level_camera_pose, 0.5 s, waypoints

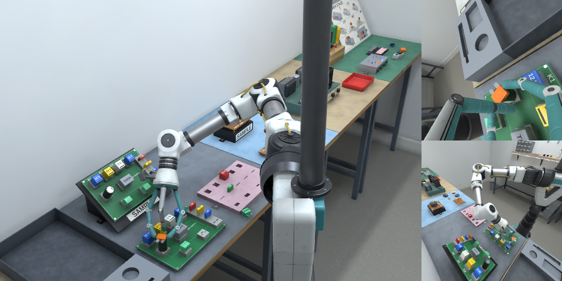R -171 1025 1145, -9 70 -71, 8 72 69, 44, tips 0 34 175, 23 13 199, -22 12 199. Base. Camera 1118, -1 52 86, 100 2 0
R457756536491570429508572569044t500500500i500500500m500500500 B500500500

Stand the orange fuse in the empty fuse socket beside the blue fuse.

R457757537488568428511573567043i499499500m501500500
